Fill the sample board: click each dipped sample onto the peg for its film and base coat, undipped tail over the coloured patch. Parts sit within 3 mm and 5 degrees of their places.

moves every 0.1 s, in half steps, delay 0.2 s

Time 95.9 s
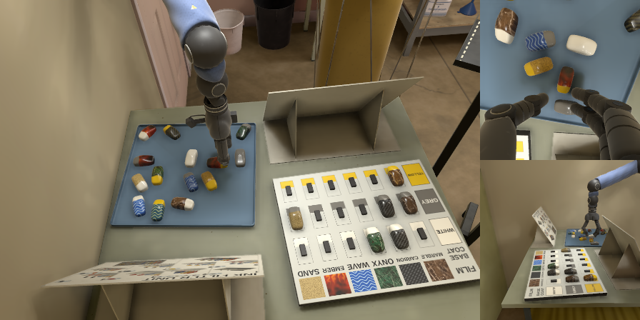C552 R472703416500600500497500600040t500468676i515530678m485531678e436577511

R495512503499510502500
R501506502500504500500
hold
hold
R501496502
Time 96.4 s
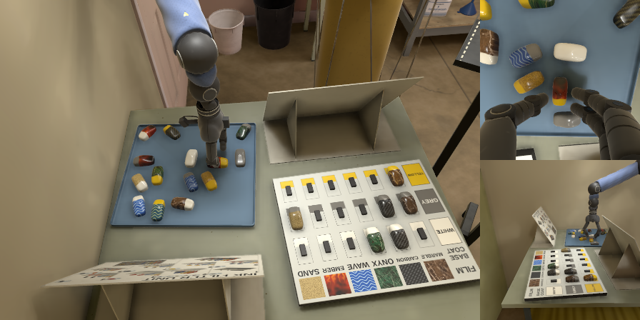C552 R469706417500600500507500600040t500468676i515530678m485531678e435579512

hold
hold
hold
R504496501
hold
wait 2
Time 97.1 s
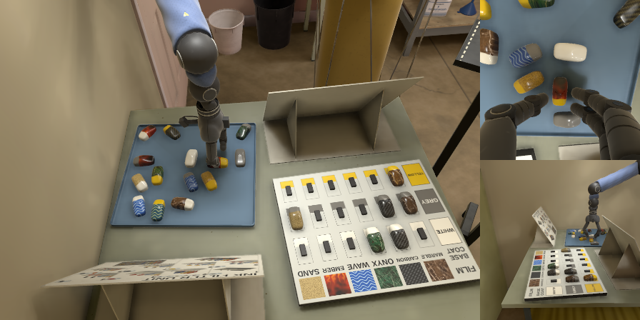C552 R469706417500600500507500600040t500468676i515530678m485531678e435579512

R501508502
R499520502500502500500
R499524502
R499522502
R501514502
R503508503
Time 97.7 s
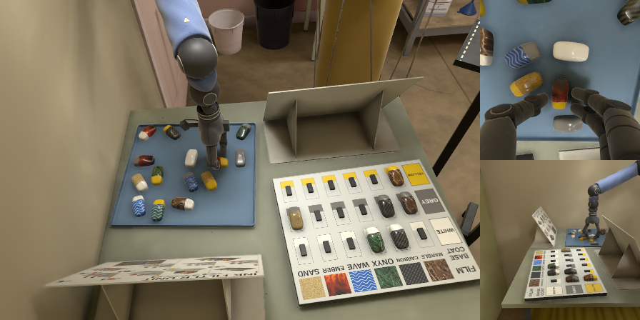C552 R469710417500600500508500600040t500468676i515530678m485531678e436580510

hold
hold
hold
Rt500505500i500495500m500496500
hold
Rt500505500i500495500
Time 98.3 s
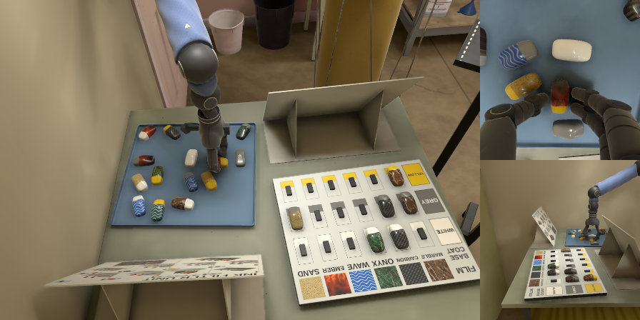C552 R469713417500600500508500600040t500468676i515530678m485531678e436581510

Rt500505500i500495500m500496500
Rt500505500i500495500m500496500
Rt500505500i500495500
Rt500499500i500500499m500496501
Rt500509496i500492497m500494498
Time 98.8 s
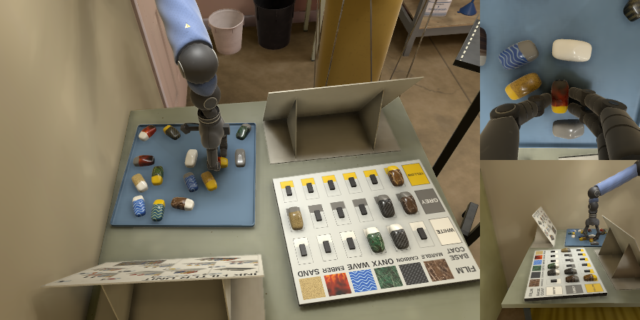C552 R469713417500600500508500600027t500475677i515524678m485525678e436581510

Rt500520492i500484494m500487495
Rt500528488i500478492m500481492
R502492501i500479492
R502484501m500481493
R501474502t500525489
R501460502
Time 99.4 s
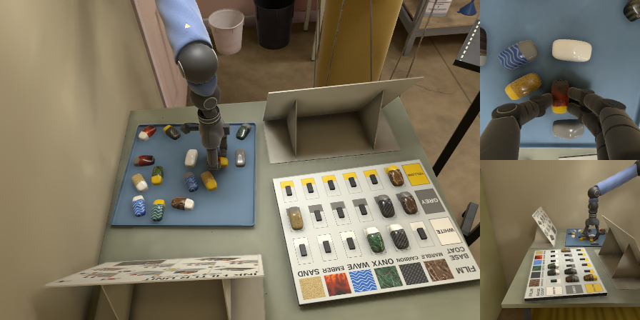C552 R469713417500600500508500600023t500477676i515522678m485523677e436581510

R514452495500488500500
R534452489502466501500e511480476
R560462479502450501500
R579470470502440501500
R592482467502438501500
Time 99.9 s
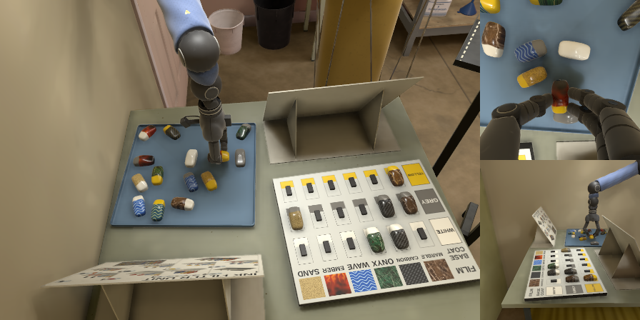C552 R472703416500600500496500600023t500478676i515522678m485523677e436578510

R601492463502436501500e544490423
R604496462502438501500e552488417
R604496460502438501500
R604496460502436501500
R604498462500438500500
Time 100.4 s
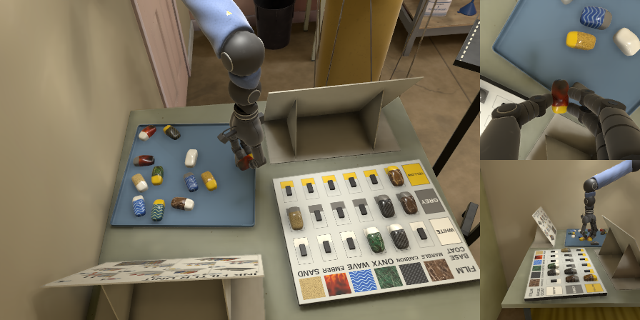C552 R496700406499600502442498581023t500478676i515522678m485523677e447574491

R603496464500438500500e564490426
R603498464499438502500
R595500464499438502500
R578504472500438500500
R555504480500444500500
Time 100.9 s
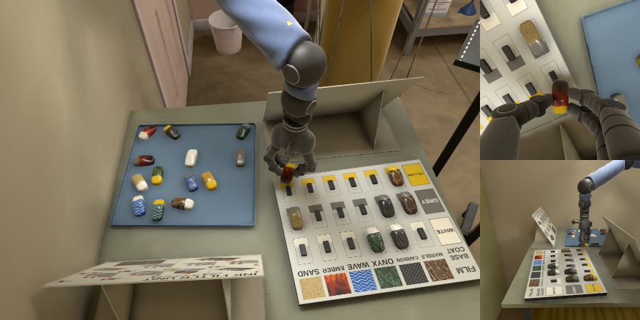C552 R524700395496600502406496534023t500477676i515522678m485523677e464571470

R532506490498456499500
R515504498498474499500
R505502504500490500500
R501498502500498500500
R502498501
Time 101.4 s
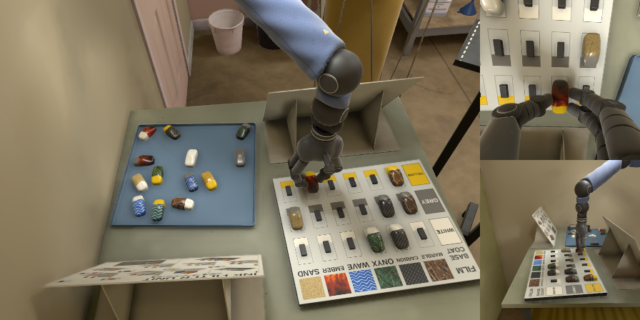C552 R537702389495600500401495490023t500478676i515522678m485523677e474570461

hold
hold
hold
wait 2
R501496504
hold
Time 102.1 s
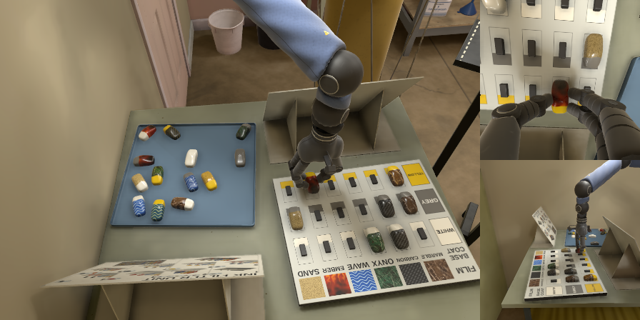C552 R537702389495600500401495489023t500478676i515522678m485523677e474571461

hold
hold
R502510501
R504522501
R503524503e506510493
R501520502e503510497
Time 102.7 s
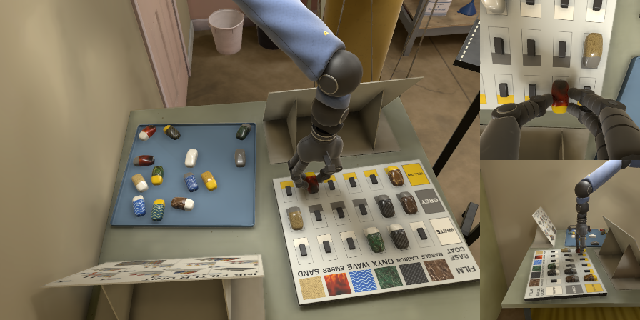C552 R537704389495600500401495489023t500478676i515522678m485523677e474572461

R501516502e503512497
R501516504
R504516501
R503524503
R503526503
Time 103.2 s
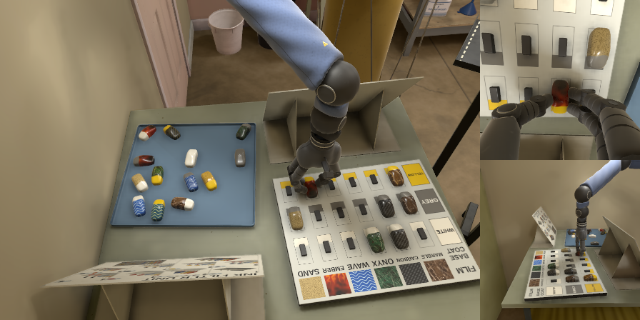C552 R537709389495600500401495489022t500478676i515522678m485523677e475573460

R501528502500500500500
R501518502
R501506502
R501498502
R501494502
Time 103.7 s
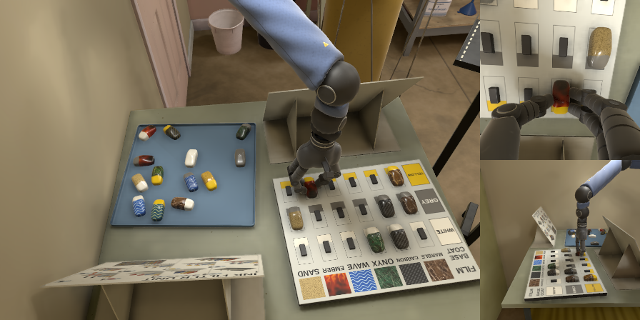C552 R537709389495600499401495489023t500479675i515524677m485525677e476574460

R503492503
hold
hold
R504496501t500512496i500489497m500490497
R504498501t500499500i500499500m500499500
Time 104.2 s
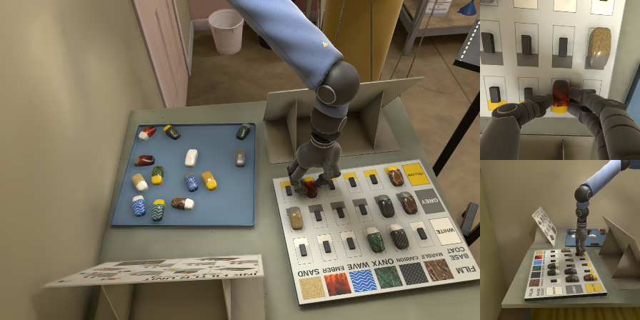C552 R537709389495600500401495489022t500479675i515523678m485524677e475573460

Rt500498500i500501500m500501500
Rt500497500i500502500m500502500
R503494503t500497500i500503500m500503500
R501484502t500494500i500505499m500505499
R501468502t500494501i500505500m500505500
R498456501500504500500t500495501i500503500m500502500
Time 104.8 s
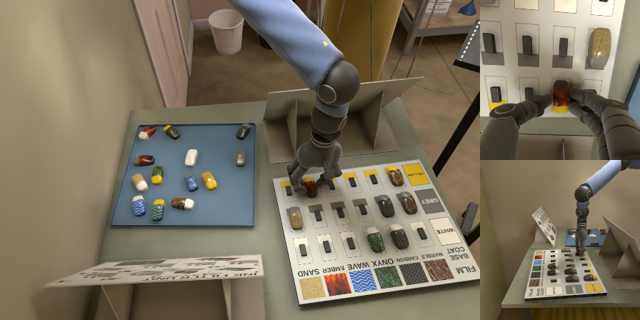C552 R537708389495600500401495489030t500475676i515527678m485528678e475573460

R479462501500520500500
R457474499500538500500t500498500
R433484494500548500500
R417490494500552500500t500499500e464506532
R408494494501554498500e464508534
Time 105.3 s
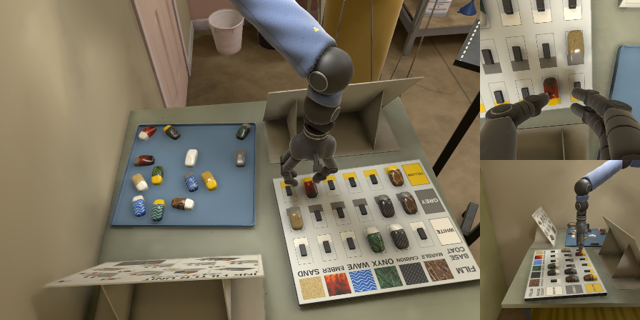C552 R530700389496600500401496509039t500469676i515530678m485530678e471570464

R403496492500554500500e466512532
R399498491500552500500e469514531
R399496491498552499500
R398496493498554501500
R398496495498554501500
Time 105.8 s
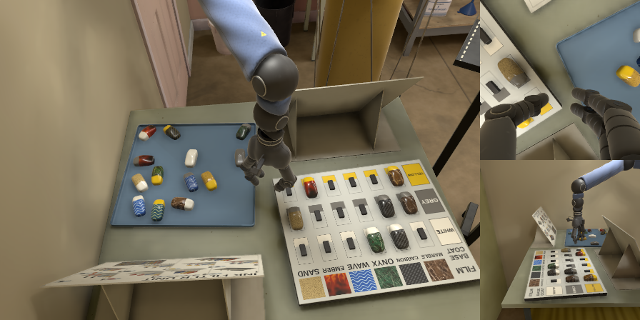C552 R503700386498600502417497556040t500468676i515530678m485530678e461572473

R400496493498552499500
R400496493498552499500
R401496491499554502500
R398498493499554502500e496510505
R401500491498552501500
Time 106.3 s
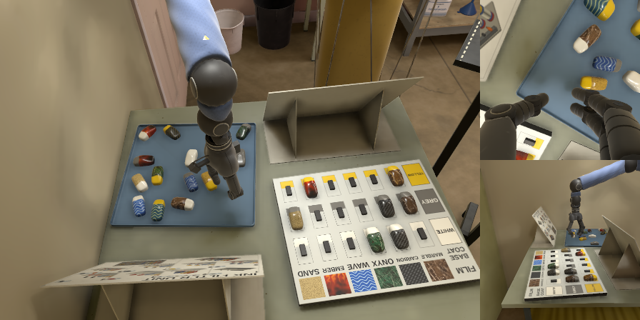C552 R472700383500600502460498592040t500468676i515530678m485530678e453577483

R403502492498552501500
R416510496498554501500
R435514497497552503500
R461518500499542504500
R482516499499530502500
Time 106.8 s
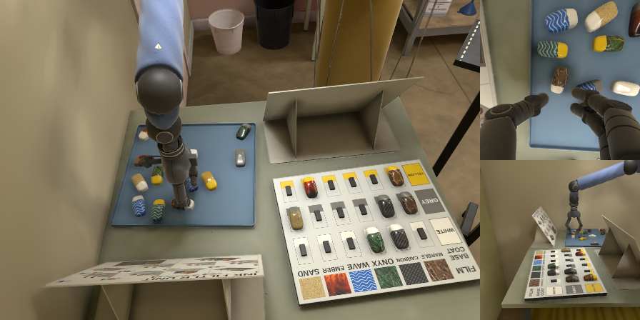C552 R449702381501600501505499600040t500468676i515530678m485530678e451579484

R496512501498514501500
R501506502498504501500
hold
hold
hold
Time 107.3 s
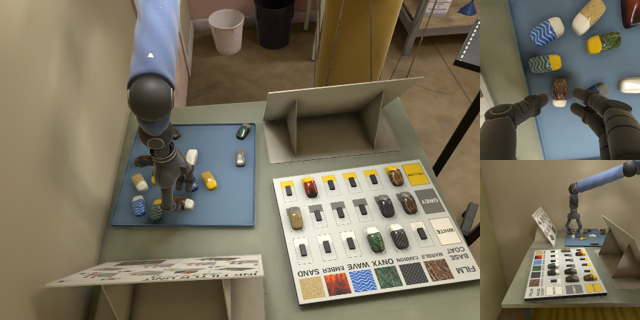C552 R445706381500600500523500597040t500468676i515530678m485530678e452583484

hold
hold
R503496503
hold
R503496503
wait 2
R503508503
R503520503500498500500
R503524503
R501520502
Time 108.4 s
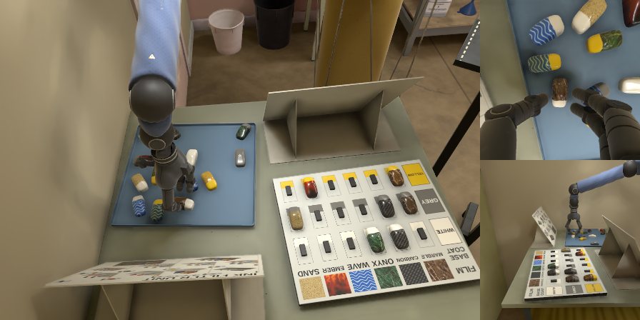C552 R445708381500600500523500597040t500468676i515530678m485530678e452583484

R501512502
R503506503
R503502503
hold
hold
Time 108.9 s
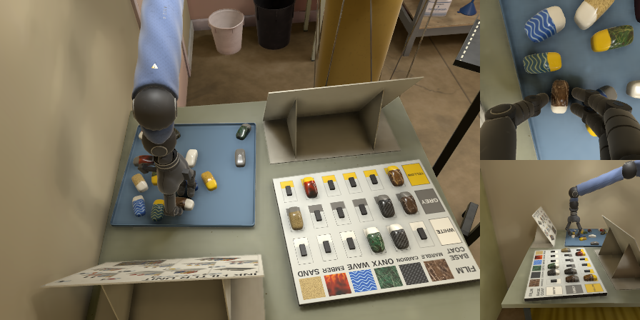C552 R445713381500600500522500597040t500468676i515530678m485530678e453586483

hold
Rt500505500i500495500m500496500
hold
Ri500495500m500496500
Rt500505500i500495500m500496500
Ri500495500m500496500
Rt500505500i500495500m500496500
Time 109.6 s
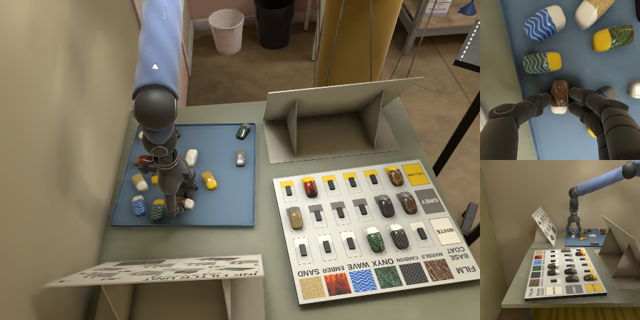C552 R445713381500600500522500597031t500473676i515526678m485527678e453586483

Rt500499500i500500499m500496500
Rt500509496i500493497m500494498
Rt500519492i500485494m500487495
Rt500528488i500479493m500482493
R503492503t500526489m500482493
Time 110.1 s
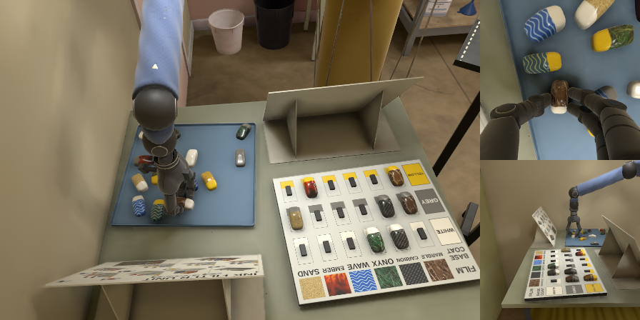C552 R445713381500600500522500597025t500475676i515523677m485523678e453586483

R503484503i500480493
R501472502m500481493
R501458502
R515452500500494500500
R537452494502482501500e515478481
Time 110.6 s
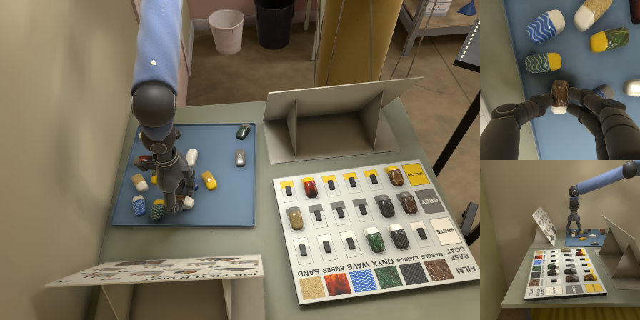C552 R445709381500600500522500597023t500477676i515522678m485523677e452585484

R563462490502472501500e520476472
R585470486502466501500e525486470
R602480484502464501500e529494462
R609490482502466501500e534502458
R613496481501466498500e537500456
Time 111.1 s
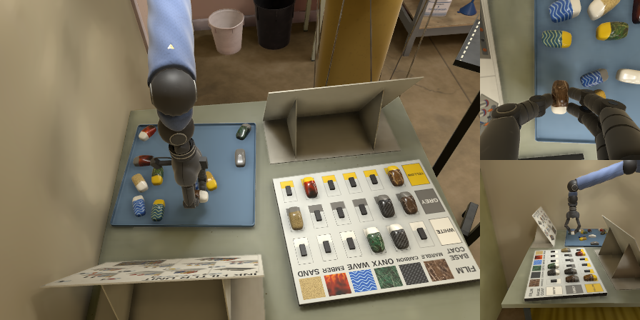C552 R460700378500600501500499600023t500477676i515522678m485523677e453579482

R612500483501464498500e537500454
R611494483500466500500
R612498483502466501500
R615496482502464499500
R613496481501464498500
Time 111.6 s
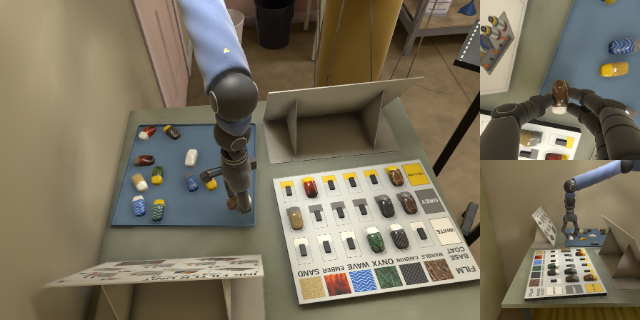C552 R490700373499600501468498595023t500477676i515522678m485523677e462577472

R611496483500466500500
R611496483500466500500e560496448
R612496483500466500500
R612496483500466500500
R612498483500466500500
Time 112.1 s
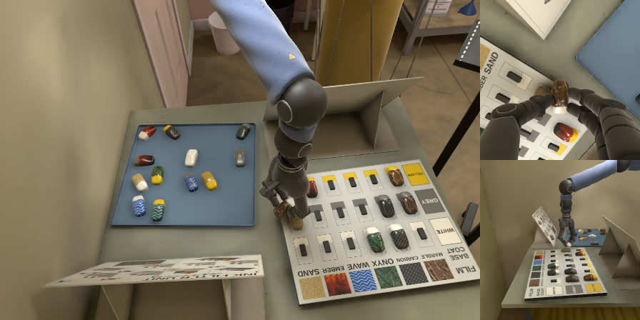C552 R520700367498600502439497579023t500477676i515522678m485523677e476576459

R611494481500466500500
R611496481500464500500
R612496483500464500500
R614496484500466500500e589496456
R612496483500466500500
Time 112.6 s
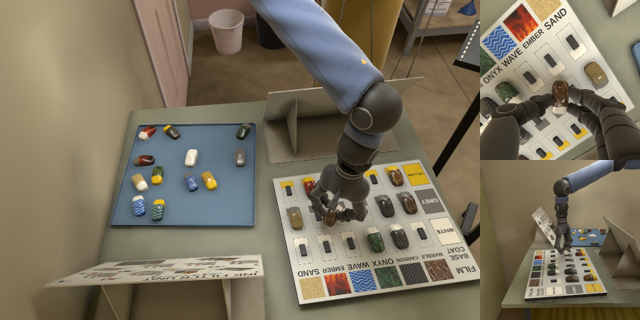C552 R550700361497600502416497554023t500477676i515522678m485523677e495575446

R611496483500466500500
R611496483500466500500
R611498483500466500500
R612500483500464500500
R604502485498464501500
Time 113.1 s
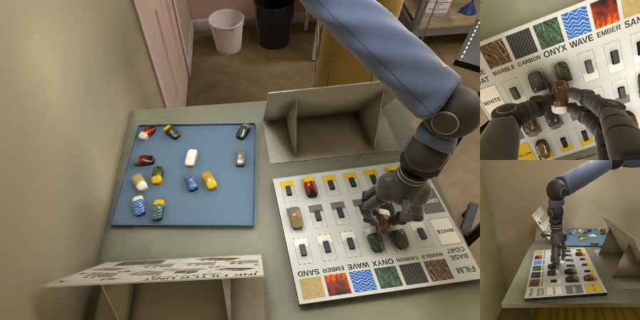C552 R580700356496600501403496525023t500477676i515522678m485523677e519573436

R586504488498466501500
R560504492498470499500
R532506496500476500500
R515504500500484500500
R506502502
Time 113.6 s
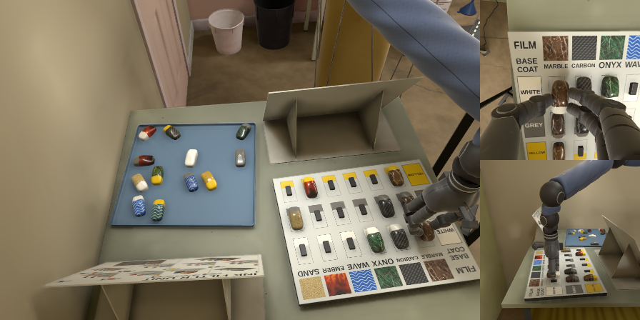C552 R602701351495600500400495494023t500477676i515522678m485523677e541574430

R501500502
hold
hold
hold
R501508504
R501522504
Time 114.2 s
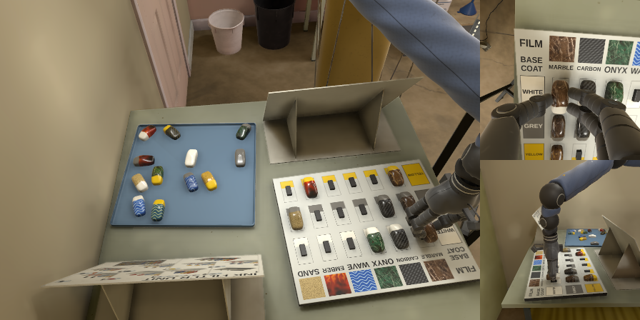C552 R603702351495600500401495489023t500477676i515522678m485523677e543574430

R501524504500498500500
R501518502
R501516502
R501516502
R504518501
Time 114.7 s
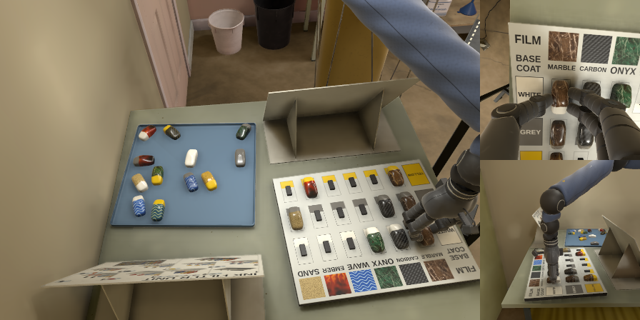C552 R603708352495600500401495488023t500477676i515522678m485523677e544578430

R504526501t500523490i500479492m500480492
R503530503t500524489m500481493
R501530502
R502520501
R502506501
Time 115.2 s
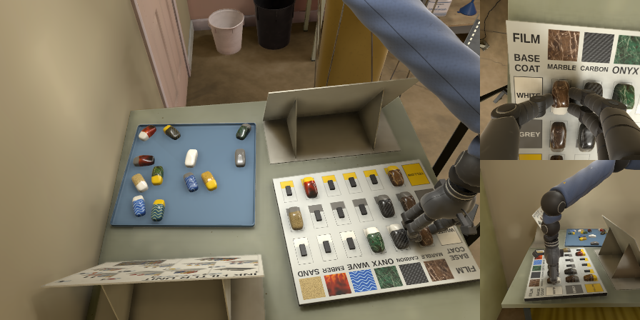C552 R603709352495600499401495488023t500478675i515523677m485524677e545579430

R502500501
R502494501
hold
R504494501
hold
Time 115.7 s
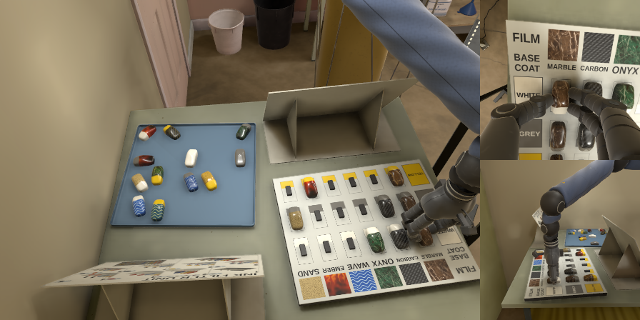C552 R603709352495600500401495488023t500478675i515523677m485524677e544578430

hold
R502492501
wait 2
R504494501t500518493i500484495m500486495
R504496501t500506498i500495499m500495499
Rt500499500i500501500m500501500
Rt500498500i500502500m500502500
R502492501t500497500i500503500m500503500
R502484501t500496500i500503500m500503500
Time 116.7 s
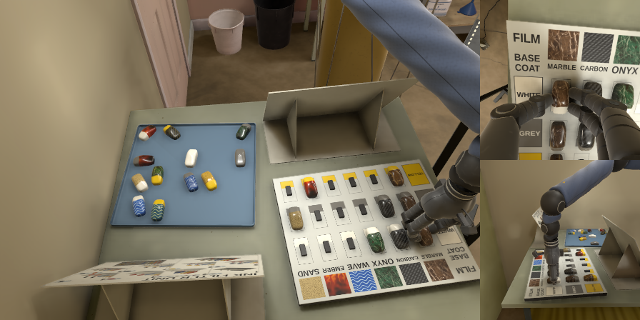C552 R603709352495600500401495488026t500476675i515525678m485525678e544578430

R501468502t500495501i500504500m500504500
R498456506t500495501i500504500
R480460511500504500500t500496501
R459476520500508500500
R438488531500510500500t500498500
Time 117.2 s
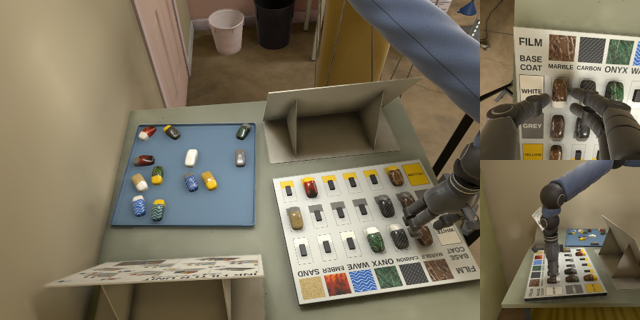C552 R603702352495600499401495489037t500470676i515530678m485530678e542574430

R422492537500510500500
R410494542500510500500t500499500
R409496545501510498500
R406496549502510499500e412492532
R406496549502510501500
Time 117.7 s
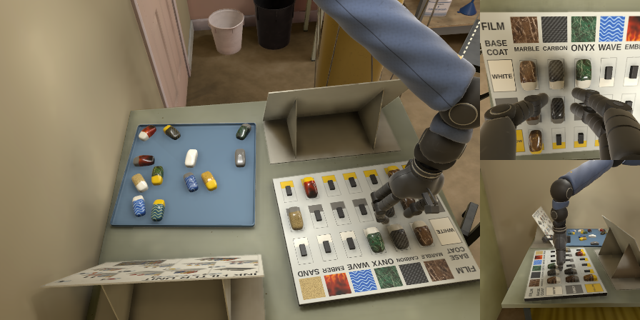C552 R583700361496600499400496498040t500468676i515531678m485530678e522571435

R408496547502510501500
R408496547500510500500
R406498549501510498500
R406498549502510499500
R404496546502510501500
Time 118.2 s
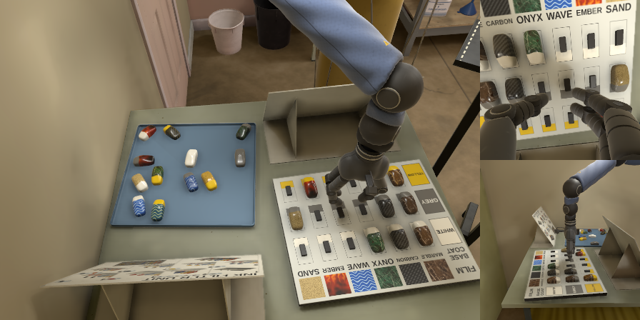C552 R557700374497600499400497507040t500468676i515531678m485530678e496568446

R407496545500510500500
R407496545500510500500e429498555
R407496545500510500500
R405496544502510501500
R404498548502510501500
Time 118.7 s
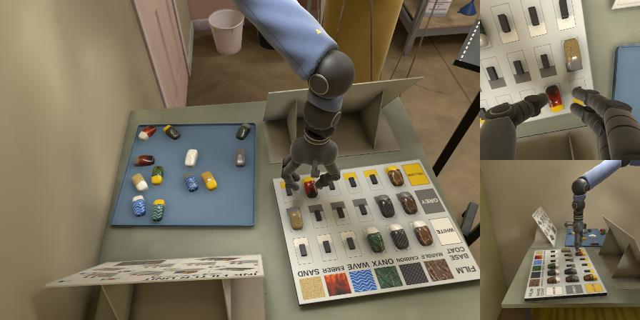C552 R530700386498600500401498517040t500468676i515531678m485530678e474568462

R409498552500510500500
R412496557500510500500e437506570
R417496567500510500500e441502573
R426496573500510500500e441506577
R437496584500510500500e442510584
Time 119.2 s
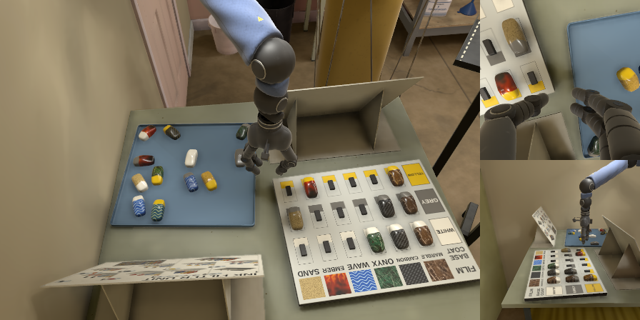C552 R505699399498600500403498526040t500468676i515531678m485530678e455568480

R448496592500510500500e445508587
R462496600500512500500
R476496603502512499500
R488500605502510499500
R497506603500510500500
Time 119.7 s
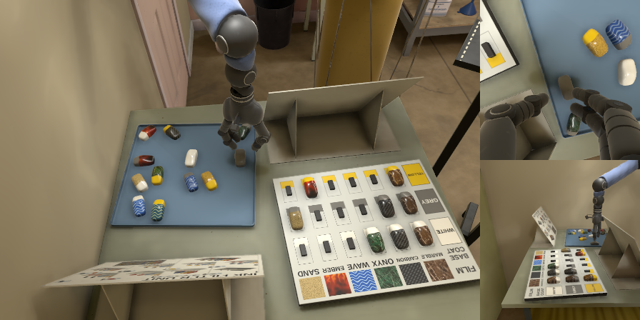C552 R490699424499600500407499536040t500468676i515531678m485530678e439570505

R502512590500510500500
R505516572502510499500
R506518545502508499500e491506526
R504518522
R504512509500502500500
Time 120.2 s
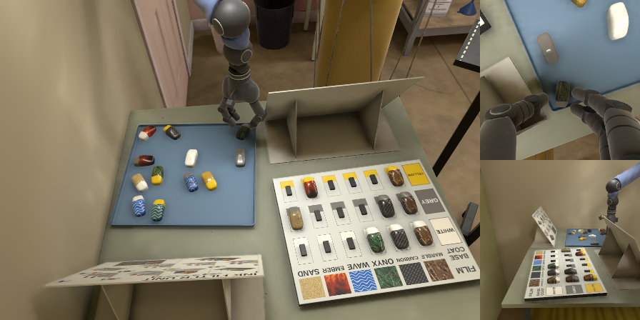C552 R489703447500600500410500544040t500468676i515531678m485530678e430575525

R501508504
hold
R501498502
hold
hold
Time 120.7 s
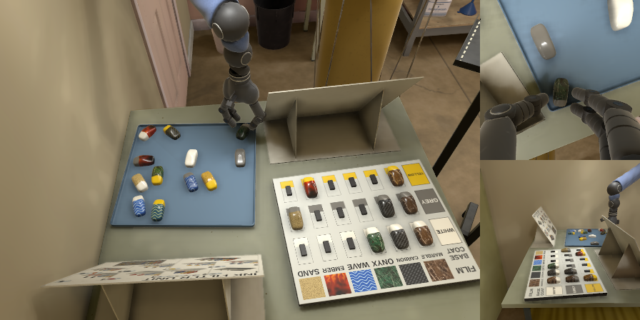C552 R489706449500600500411500546040t500468676i515531678m485530678e430576527

R501508504500504500500t500508500i500491500m500492500
R498516506500506500500t500511500i500488500m500489500
R499516504t500504500i500497500m500497500e498518501
R499510502t500506498i500494498m500495498e497516503
R501508502t500503500i500497500m500497500e498510501
R502506501t500507498i500493498m500494499
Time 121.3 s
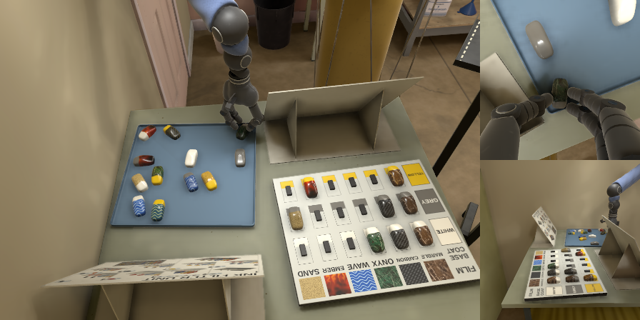C552 R489709449500600500412500548023t500476676i515522678m485522678e430577526

R499504498t500515495i500488496m500489497
R493500494t500509496i500492497m500493497
R492500492t500506499i500495499m500496499
R492500490t500501500i500498500m500499500
R496500493m500500501
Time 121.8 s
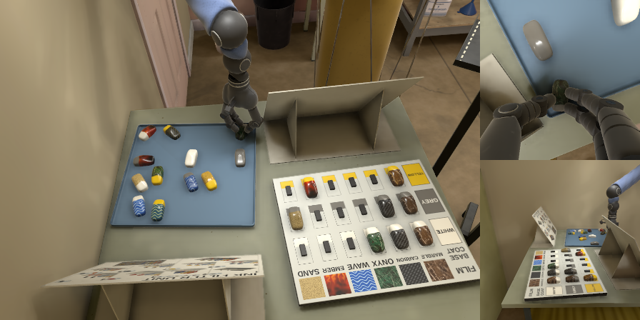C552 R488711448500600500412500548014t500481675i515518677m485518677e430578526

hold
Rm500499500
hold
Rt500501500i500499500
R501498502m500499500
R501496502t500499500i500501500m500501500
Rt500498500i500502500m500503500
Rt500496500i500504500m500504500
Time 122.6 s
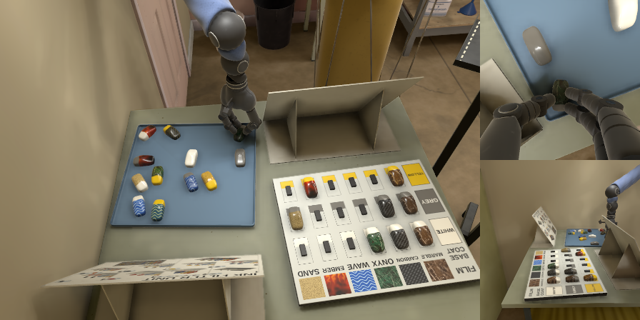C552 R487711447500600500412500548017t500480675i515519677m485519678e430578525

R503500503t500495500i500505500m500505500
R503504503t500490500i500510500m500509500
R501508502t500492501
R501510502
R501508502i500503501
R501504502
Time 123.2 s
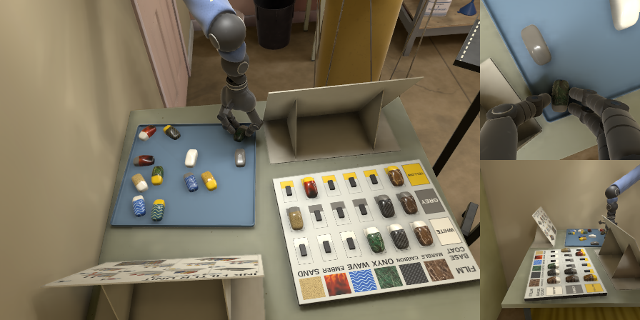C552 R487712447500600500412500548034t500471676i515527677m485528678e430579525

R503500503t500499500
Rm500501500
Ri500501500
hold
hold
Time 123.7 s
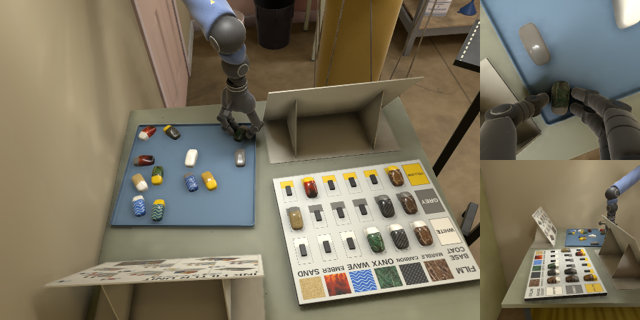C552 R487714447500600500412500548039t500469676i515530678m485530678e430579525

R501496502t500499501i500501501
R501492502m500500501
Ri500501501
R503494503
Ri500499500
hold
Rt500505500i500494500m500495500
